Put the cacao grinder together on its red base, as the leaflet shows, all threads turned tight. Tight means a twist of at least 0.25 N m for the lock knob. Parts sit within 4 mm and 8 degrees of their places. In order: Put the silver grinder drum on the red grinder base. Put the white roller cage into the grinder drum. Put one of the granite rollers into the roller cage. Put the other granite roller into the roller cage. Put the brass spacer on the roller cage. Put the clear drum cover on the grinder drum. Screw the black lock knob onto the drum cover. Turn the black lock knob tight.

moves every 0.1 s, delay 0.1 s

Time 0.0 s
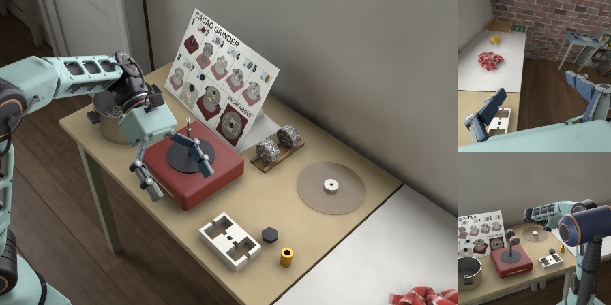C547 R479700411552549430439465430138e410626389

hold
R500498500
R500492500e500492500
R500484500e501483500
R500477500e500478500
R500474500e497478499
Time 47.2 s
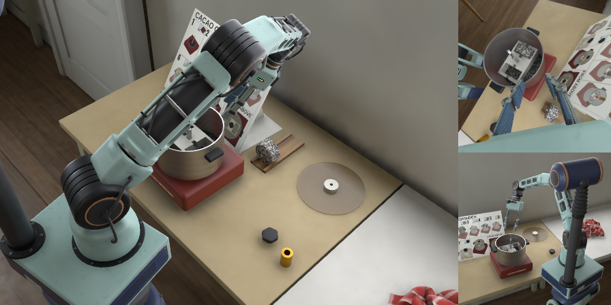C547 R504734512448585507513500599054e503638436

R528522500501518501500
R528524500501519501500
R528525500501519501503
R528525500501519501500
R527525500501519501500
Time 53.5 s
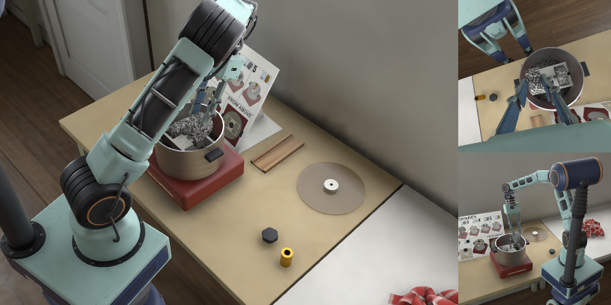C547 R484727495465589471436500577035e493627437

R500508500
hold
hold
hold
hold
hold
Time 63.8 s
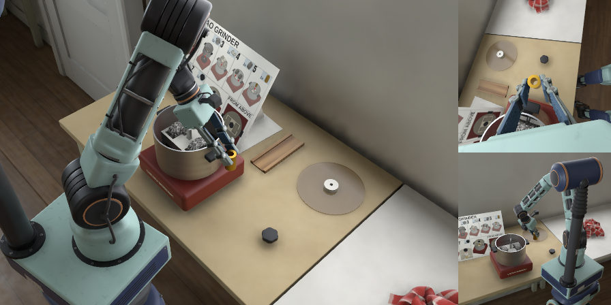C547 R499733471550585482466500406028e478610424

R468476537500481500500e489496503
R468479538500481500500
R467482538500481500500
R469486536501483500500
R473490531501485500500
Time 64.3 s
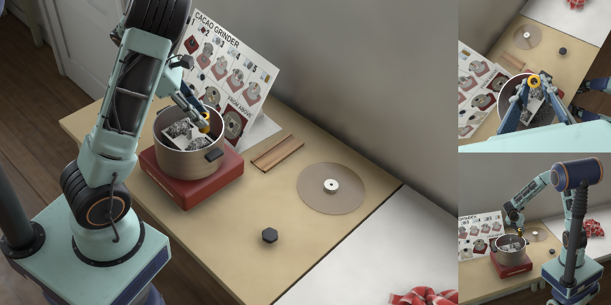C547 R481721491553585499501499400028e471608427

R481498522500489501500
R490506512500494501500
R496506505501497500500e505505506
Re503502501
hold
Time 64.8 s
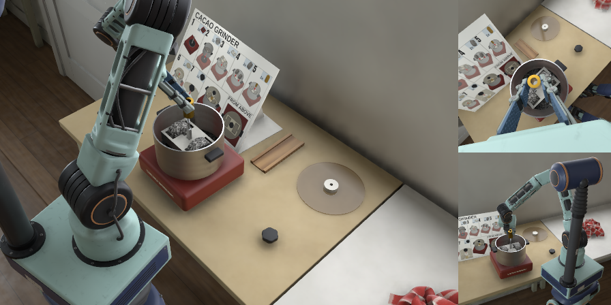C547 R472720502552585509518500402028e471610433

hold
hold
hold
hold
R499504499
R498508499499500500500
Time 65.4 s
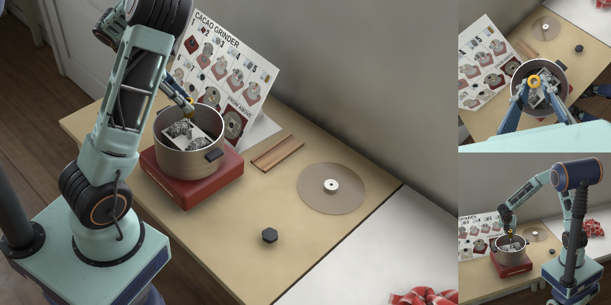C547 R472720501552585510518500402028e472610432

R499512499
R499515500
R499519499
R500521500
R500522500
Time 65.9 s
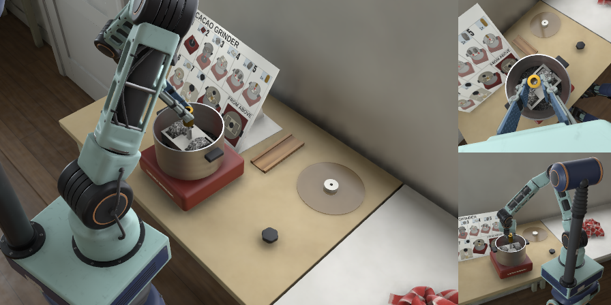C547 R472729501552585509518499402028e473614438

R500522500
R499521500
R499518500
R500514499e505510509
R500510499
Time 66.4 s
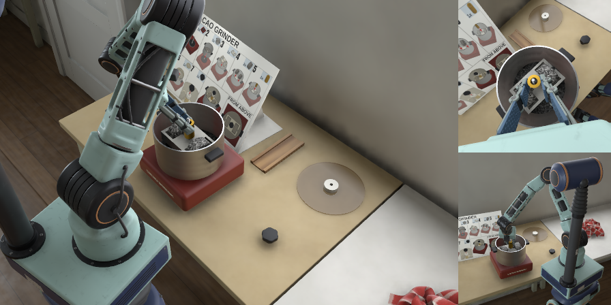C547 R471740501552585509518499402028e475620445

R500505500
hold
hold
hold
R500501500500500500513
hold
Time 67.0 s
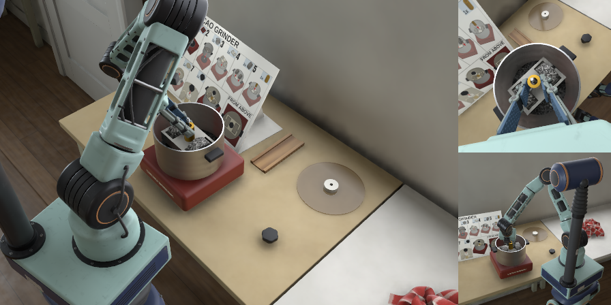C547 R472742501552585509518499402028e476622447

hold
hold
hold
hold
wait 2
R500493500
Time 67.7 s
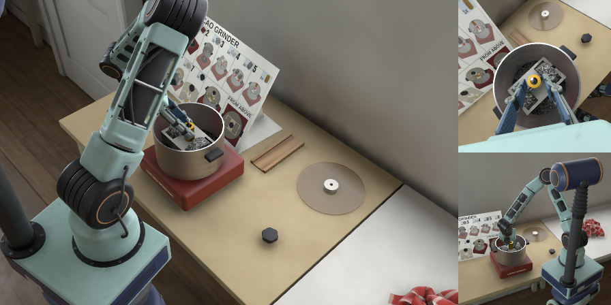C547 R472742501552585509518499402042e476622447

R500484500
R501472500
R505464500500501500503
R519468497500503500500e500483473
R534479495500505500506e507490476
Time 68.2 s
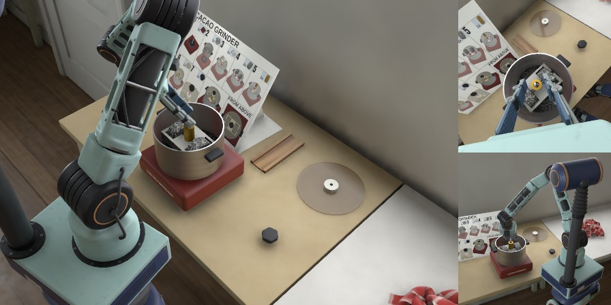C547 R473729501552585509517499402044e474615439

R545498495500507500500e513500485
R549512495500507500503e518507494
R548520495500507500500e521511500
R548521494500507500500e522514501
R548522494500507500500
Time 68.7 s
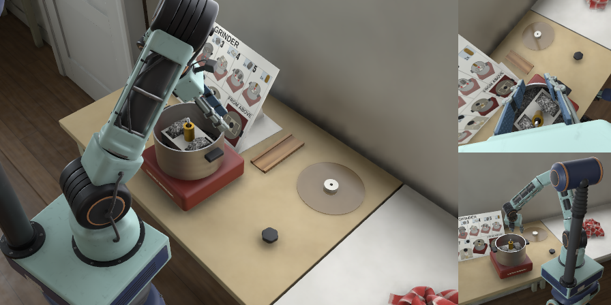C547 R498732498552585502505499400051e482616432

R547523494500507499504
R546525495501507499500
R546525495501507500500
R546525495501507500500e524523501
R546525495500506499503e524525501
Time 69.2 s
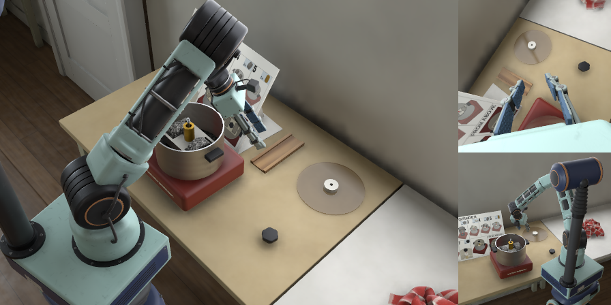C547 R524745494552585494491499400055e493625434

R546526495500506499500
R546526495501507500500
R545525495501507500500
R546525495501506499504
R546526496501506499500e519531502
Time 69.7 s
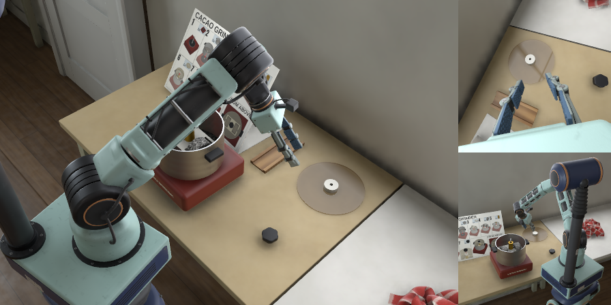C547 R550759491551585487478499403060e505639435

R546525496501507499500e518533501
R542523496501506500500
R536521497501505500500
R527515498501503499500
R517509500501502499500
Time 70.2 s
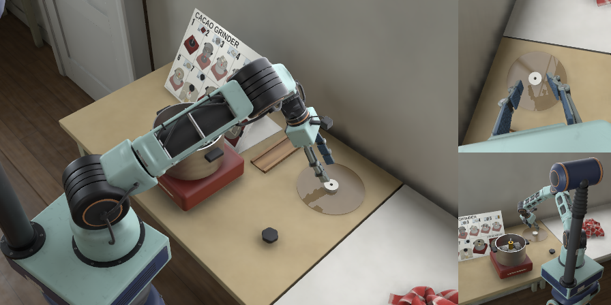C547 R573772488549585482466499406062e514656436

R508503500
R502501500
hold
hold
hold
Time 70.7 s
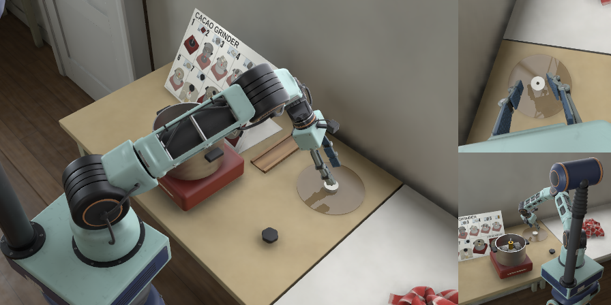C547 R576773488549585482465500406062e515660437

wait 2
R501506499
R502512497500500500496
R502519497
R502522498500500500492
R501520499e504516502
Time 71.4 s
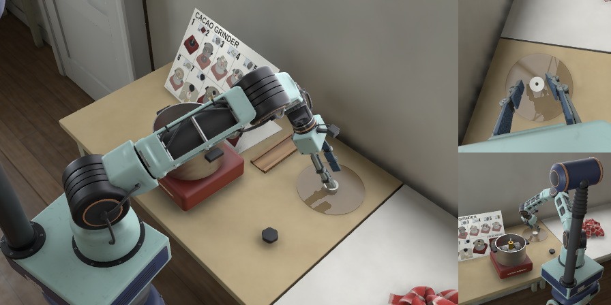C547 R576778487549585482465500406058e515663438

R500514499
R500507499
hold
hold
R500500500500500500460
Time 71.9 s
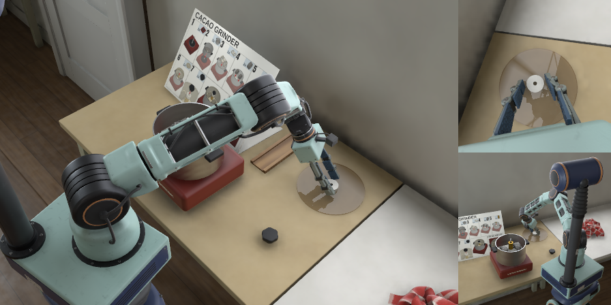C547 R576785487549585482465500406053e516668439

R500500500500500500460
R500500500500500500460
R500500500500500500460
R500500500500500500490
R500500500500500500490
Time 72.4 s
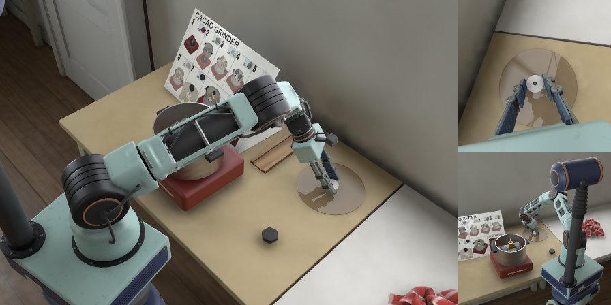C547 R576785487549585482465500406041e516668439

R500500500500500500490
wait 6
R500493500
R498485500
R491473501500499500500
R483465502500497500500
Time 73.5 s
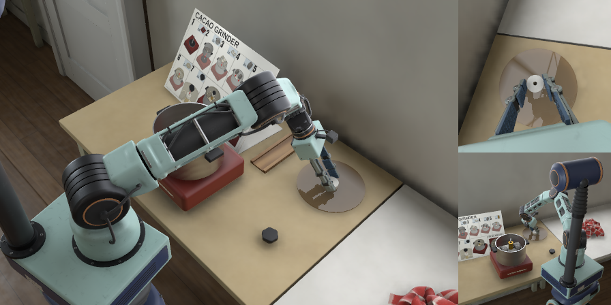C547 R576781487549585482466500406041e516665438

R474461504500496500500e490464492
R466462505499496500500e488464492
R462464505499495500500
R460464505499494500500
R460465505499494501500
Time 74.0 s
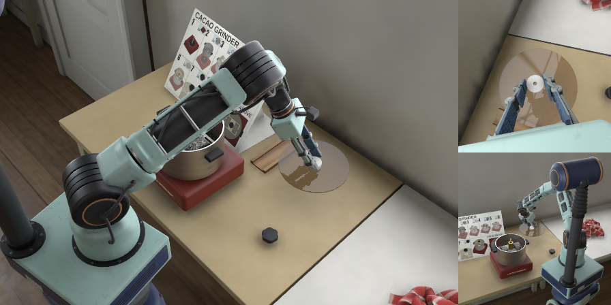C547 R559761489551585487475500403041e510646434

R460465505499495501500
R460465506500495500500e480471492
R459465506500494500500
R459466505499494501500
R458468506499494501500
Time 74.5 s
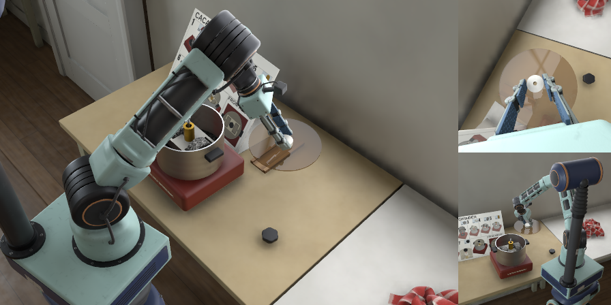C547 R537741492553585493486500401041e499628430

R457471507499494500500
R455473507500494500500e478481495
R453476507500493500500e479483495
R452480506499493501500e479485498
R449485508499493501500e480488502
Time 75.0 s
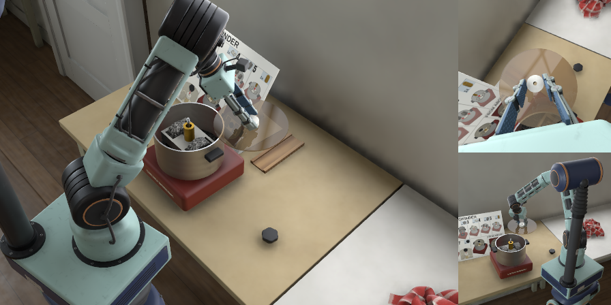C547 R513727496553585499498500400041e486616427

R449490508500493500500e482491505
R449495508500492500500e483494508
R449498507500492500500e485497510
R452500507500493501500
R457502506500494501500
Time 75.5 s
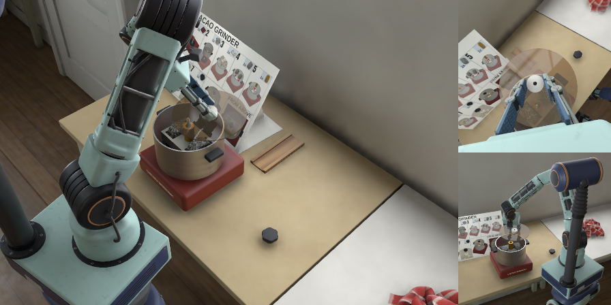C547 R484723500553585507512500401041e475611430

R470504504500495500500
R483505503500497500500
R493503502
hold
hold
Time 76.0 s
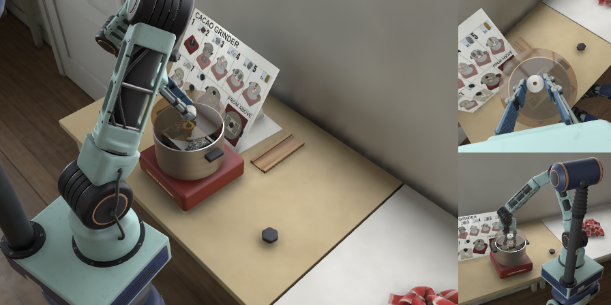C547 R473725502552585510518500402041e472612435

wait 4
R499503498
R499507497
R499510498
R499512499499500501500
R499512500
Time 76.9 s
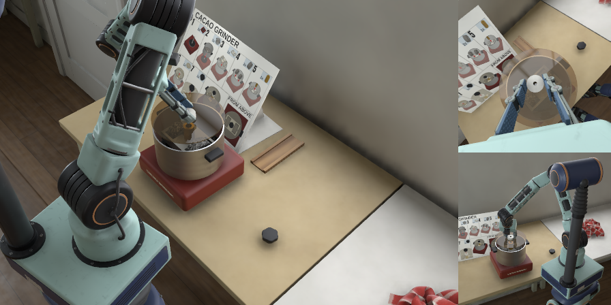C547 R472728501552585510518500402041e472613437

R500512500
R500511500
R500510500e505506507
Re504504504
hold
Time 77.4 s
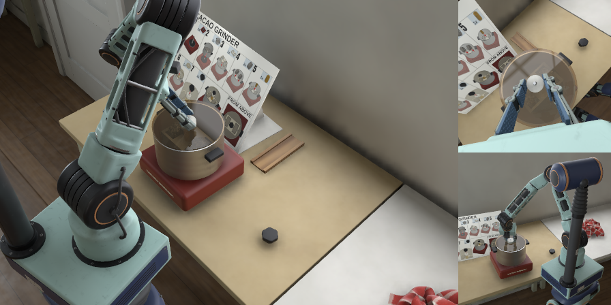C547 R472734501551585509518499402041e475617441

R500500500
hold
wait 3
R500501500500500500512
hold
hold
